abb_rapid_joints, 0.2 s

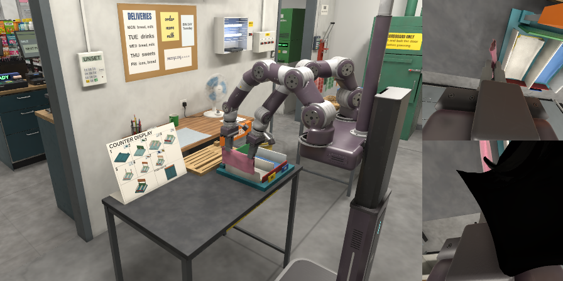R joints -53 30 50 62 -22 31 71, 372 156 201, 24 0 -97, 0 -100 0, 8. L joints -4 39 33 71 -1 37 5, 511 154 199, 1 1 -100, 0 -100 -1, 8. Torso joints 854. Base. Camera -371 1317 832, 61 -70 -37, -76 -65 -1
T_ROB_R: MoveAbsJ [-53.1,29.9,49.9,62.2,-21.6,31.5,71.0], vmax, fine, tool0;
T_ROB_R: g_MoveTo 7.8;
T_ROB_L: MoveAbsJ [-4.2,39.1,33.1,70.7,-0.7,36.6,5.0], vmax, fine, tool0;
T_ROB_L: g_MoveTo 7.7;
Set_torso [853.6];
Set_base [0.0,0.0,0.0];

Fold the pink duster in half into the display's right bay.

T_ROB_R: MoveAbsJ [-53.0,29.6,50.1,62.4,-21.5,31.3,70.8], vmax, fine, tool0;
T_ROB_R: g_MoveTo 4.3;
T_ROB_L: MoveAbsJ [-4.4,39.1,33.0,70.7,-0.8,36.7,5.2], vmax, fine, tool0;
T_ROB_L: g_MoveTo 4.5;
Set_base [-1.3,-7.5,0.0];
